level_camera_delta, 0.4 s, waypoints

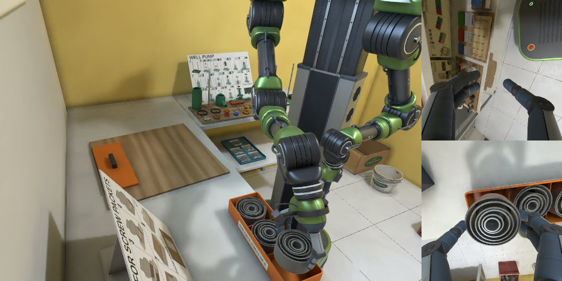R 226 535 432, -1 100 1, -35 -1 94, 86, tips 0 -51 145, 12 52 147, -12 52 147. L 397 672 747, -40 89 -23, 77 46 45, 40, tips 0 29 145, 12 -28 147, -12 -28 147. Base. Camera 1450, 2 51 86, 100 -4 0

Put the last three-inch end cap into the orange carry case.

R503500497499500500485t500530497i500476499m500475499 L500500500500500500499t500500500i500500500m500500500 B500500500
